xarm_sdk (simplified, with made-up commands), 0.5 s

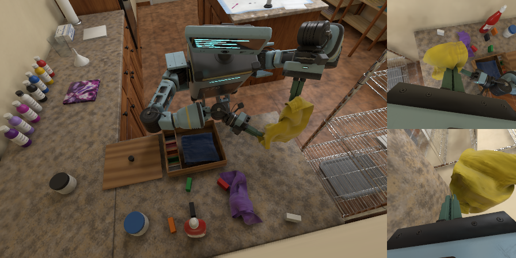R 540 48 1062, 63 74 -25, 16 18 97, 2. L 539 127 1269, 51 -25 -82, -43 -90 0, 2. Base. Camera 932 -287 1763, -57 7 -82, 19 98 -5
right.set_servo_cartesian([539.9, 48.3, 1061.6, 104.3, -0.4, 139.7])
right.set_gripper_position(15)
left.set_servo_cartesian([539.1, 126.7, 1269.0, 179.9, -34.7, -25.3])
left.set_gripper_position(14)
base.move(0.0, 0.0, 0.0)

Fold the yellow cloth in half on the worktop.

right.set_servo_cartesian([535.4, 24.6, 1075.0, 104.9, 0.0, 142.9])
right.set_gripper_position(0)
left.set_servo_cartesian([538.9, 126.4, 1269.0, 179.9, -34.7, -25.2])
left.set_gripper_position(0)
